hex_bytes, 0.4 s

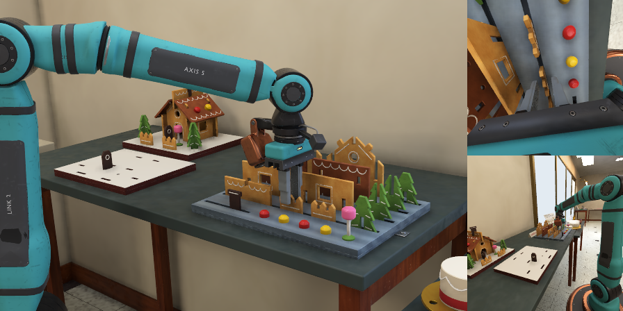R 101 428 1211, -1 100 0, -66 -1 -75, 26. Camera 474, -1 27 96, 100 4 0

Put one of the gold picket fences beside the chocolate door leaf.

80080385C800800800C37
